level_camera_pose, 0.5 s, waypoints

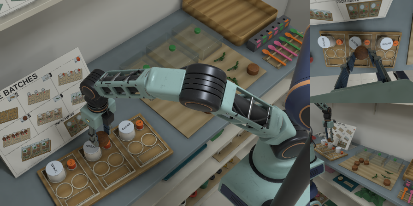R -180 1099 727, -6 100 6, 61 -1 79, 47. Base. Camera 1251, 0 79 62, 100 0 0
R455775432494600506561499579047 B500500500

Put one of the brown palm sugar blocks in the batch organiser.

R428780401493600506561500579043
